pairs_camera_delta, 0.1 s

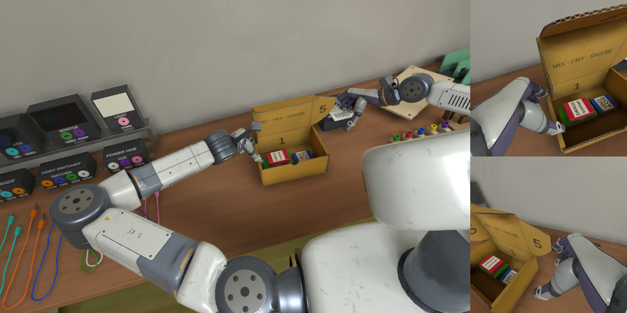R 329 -125 881, -51 68 52, -35 -72 60, 57, tips 15 -3 124, 15 96 125, 6 44 74, -10 41 66, -21 39 60. L 64 -16 876, 57 46 68, 20 72 -66, 43, tips 20 -9 127, 16 -91 128, 6 -43 66, -9 -40 58, -21 -40 53. Base. Camera 736, -14 -67 -73

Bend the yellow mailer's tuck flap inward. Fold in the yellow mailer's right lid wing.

R: position x=-13 y=+28 z=-15 rotation rx=+0.3 ry=+0.5 rz=+0.2 grip=+1 thumb thumb_x=+1 thumb_y=+0 thumb_z=-1 index index_x=+0 index_y=+1 index_z=+0 middle middle_x=+0 middle_y=+0 middle_z=+0 ring ring_x=+0 ring_y=+0 ring_z=-1 little little_x=+0 little_y=+0 little_z=+0 | L: position x=+3 y=+11 z=+8 rotation rx=-2.1 ry=+0.6 rz=+0.6 grip=-15 thumb thumb_x=-5 thumb_y=-4 thumb_z=+0 index index_x=-1 index_y=+9 index_z=+1 middle middle_x=+0 middle_y=+0 middle_z=-2 ring ring_x=-1 ring_y=-1 ring_z=-2 little little_x=+0 little_y=-1 little_z=-1 | base forward=+0 left=+0 turn_left=+0.0
